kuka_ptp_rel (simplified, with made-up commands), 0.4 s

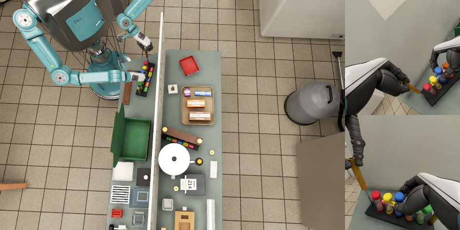R joints 46 16 -63 76 61 -41 30, 481 54 111, -28 53 -80, 91 42 -5, 17, tips 15 28 124, 24 60 125, 6 61 125. L joints 93 34 -113 126 42 -90 125, 422 147 208, 3 -2 -100, -92 -40 -2, 3, tips 14 -37 125, 25 -53 126, 6 -56 125. Torso joints 409. Base. Camera 1047 -266 1504, -17 18 -97, 72 70 0

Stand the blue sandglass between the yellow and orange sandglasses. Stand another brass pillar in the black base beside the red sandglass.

R: PTP_REL {A1 -0.10, A2 -0.14, A3 -0.04, A4 -0.43, A5 0.17, A6 0.25, A7 -0.39}
R: GRIP(2.5)
L: PTP_REL {A1 -0.85, A2 -0.24, A3 -0.44, A4 -0.61, A5 -0.97, A6 0.36, A7 0.25}
L: GRIP(0.0)
